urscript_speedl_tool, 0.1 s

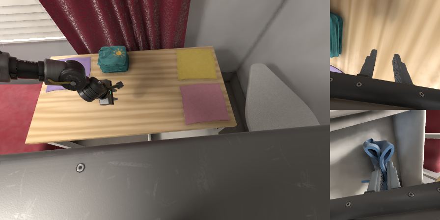R 51 822 89, -59 81 1, -81 -58 -8, 10. L -261 655 376, 7 91 41, 11 40 -91, 33. Base. Camera 1616, 0 91 40, 100 0 0

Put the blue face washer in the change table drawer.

speedl(in_tool([-0.002, -0.103, -0.013, -0.10, 0.00, 0.03]), a=5) # right
rq_move(243) # right
speedl(in_tool([0.000, 0.000, 0.000, 0.00, 0.00, 0.00]), a=5) # left
rq_move(178) # left
set_base([0.000, 0.000, 0.00])
